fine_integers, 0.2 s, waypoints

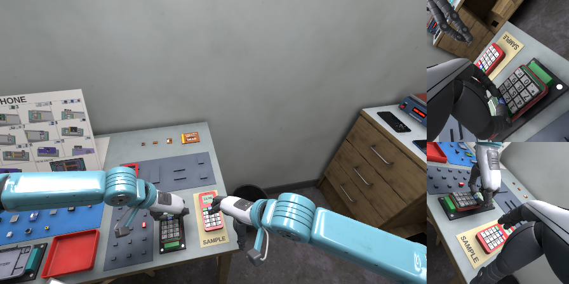R 348 51 908, -11 14 -98, 57 82 6, 96, tips 15 -12 123, 21 106 124, 4 106 125. L 355 222 852, 5 16 -99, -46 88 12, 7, tips 18 -31 107, 18 -63 109, 7 -43 67. Base. Camera 119 22 1455, 68 19 -71, 27 -96 0
34833,5094,90796,-8947,-28519,-1571,9600,1502,-1202,12307,2122,10564,12425,404,10633,12533,35538,22236,85177,-7209,29588,2229,737,1760,-3076,10670,1763,-6279,10854,668,-4348,6713,0,0,0

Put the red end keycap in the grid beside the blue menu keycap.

34917,5106,90706,-8947,-28519,-1571,9600,1500,-1198,12309,2123,10560,12426,403,10630,12534,35507,22326,85219,-7277,29578,2233,637,1760,-3175,10669,1736,-6338,10851,668,-4357,7299,-1,-17,0
